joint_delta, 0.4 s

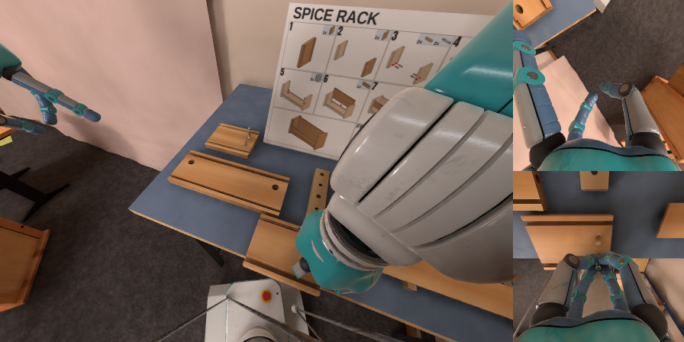R joints 69 26 -107 127 51 -73 -76, 193 -98 47, 0 0 -100, -94 -35 1, 4, tips 0 -10 123, 9 0 123, 0 8 123, -8 0 123. L joints 69 71 -83 110 -96 69 -132, 419 326 157, 1 0 -100, -100 10 -1, 10, tips 0 12 124, 96 0 109, 0 -11 123, -93 0 111. Torso joints 544. Base. Head -5 52. Camera 151 -7 331, 61 -5 -79, -9 -100 0

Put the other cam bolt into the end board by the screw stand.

R500500499499499501500506t500498500i502500500m500504500r496500500 L500500500500500500500501t500500500i500500500m500500500r497500497 B500500500 E499500
